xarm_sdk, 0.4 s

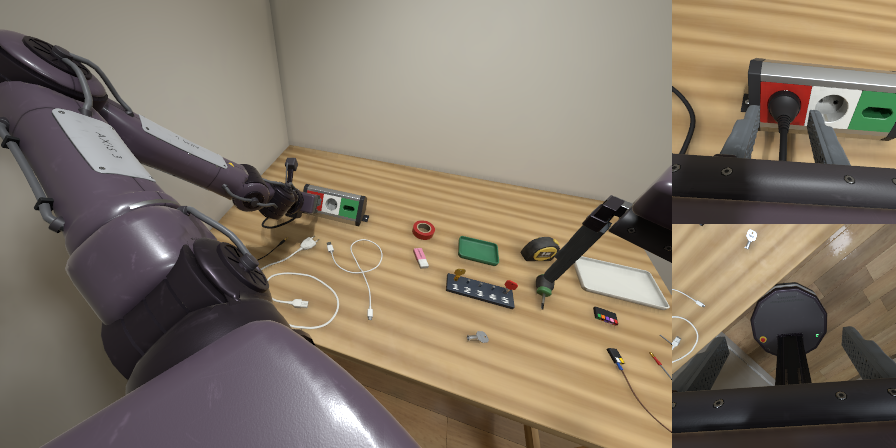R 376 5 361, 0 0 -100, 0 -100 0, 110. L 398 603 78, 65 45 -62, 57 -82 0, 46. Camera 102 70 584, 42 57 -71, 81 -59 0
right.set_servo_cartesian([376.4, 5.2, 361.1, 179.8, 0.1, 0.0])
right.set_gripper_position(850)
left.set_servo_cartesian([398.1, 603.4, 78.1, 179.7, -52.0, 35.0])
left.set_gripper_position(354)

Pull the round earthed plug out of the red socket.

right.set_servo_cartesian([375.5, 3.9, 361.4, 179.9, 0.1, 0.0])
left.set_servo_cartesian([414.1, 614.0, 60.0, 179.6, -51.9, 35.1])
